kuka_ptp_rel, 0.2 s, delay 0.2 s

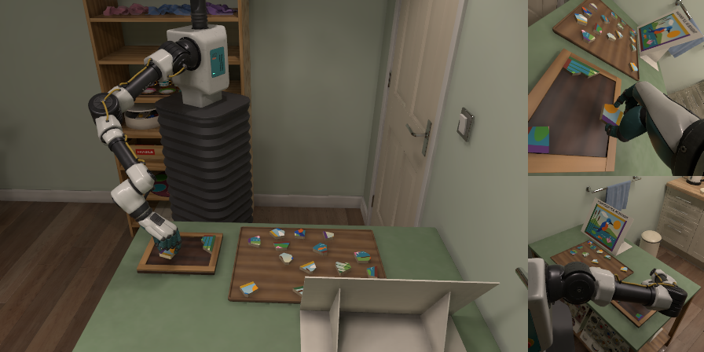R joints -24 70 76 111 -34 -56, 311 -591 68, 1 0 -100, 96 30 1, 23, tips 15 20 124, 15 73 125, 7 44 66, -10 41 59, -22 41 54. Torso joints 446. Base. Camera 1147 -1275 898, -49 73 -48, 83 56 -1

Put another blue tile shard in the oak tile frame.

PTP_REL {A1 4.34, A2 -1.95, A3 -6.79, A4 -0.07, A5 -8.18, A6 -9.30}
GRIP(8.7)
